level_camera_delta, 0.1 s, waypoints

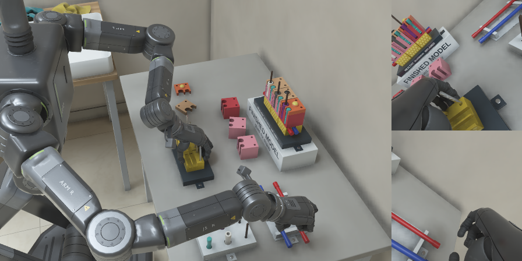R 245 923 647, 20 98 6, 94 -21 27, 16, tips 17 25 106, 17 68 108, 6 43 74, -10 40 66, -21 39 60. L -15 982 938, -2 100 2, -97 -1 -24, 55, tips 15 -11 125, 22 -81 125, 4 -81 126, -12 -80 121, -28 -76 109. Base. Camera 1037, -1 68 73, 100 1 0

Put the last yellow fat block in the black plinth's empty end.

R500566500501500500499t500500500i500499500m500499500r500500499l500500499 L501461500500500500513t500508500i500491500m500491500r500490500l500486500 B499500500
